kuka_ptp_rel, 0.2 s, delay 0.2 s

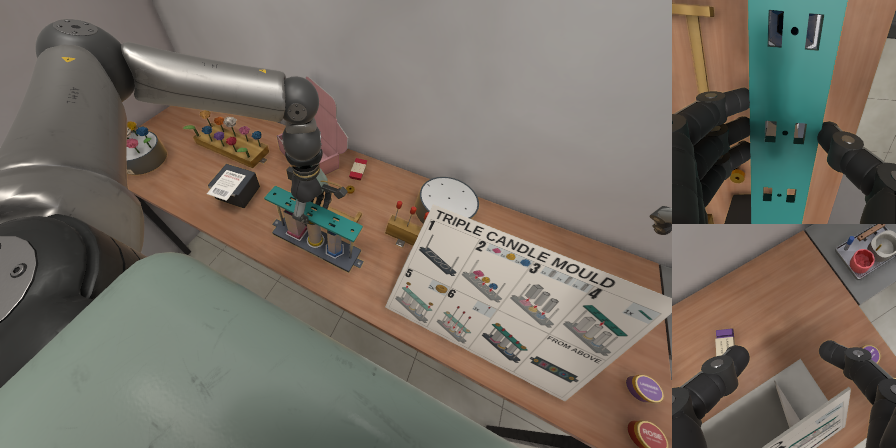R joints 123 52 -122 112 -78 -20 -94, 602 -377 1133, 48 -33 -81, -49 -87 6, 52, tips 0 -36 145, 23 103 129, 0 34 146, -23 103 129. L joints 96 56 -112 113 -73 -4 145, 465 299 951, 2 1 -100, -100 1 -2, 46, tips 0 33 145, 23 -31 146, 0 -31 147, -23 -31 147. Torso joints 819. Base. Head 29 56. Camera 118 34 1534, 49 27 -83, 48 -88 0

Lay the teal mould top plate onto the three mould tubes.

R: GRIP(53.0)
L: PTP_REL {A1 -0.56, A2 -0.15, A3 -0.08, A4 -0.78, A5 0.38, A6 0.31, A7 -0.63}
L: GRIP(31.1)
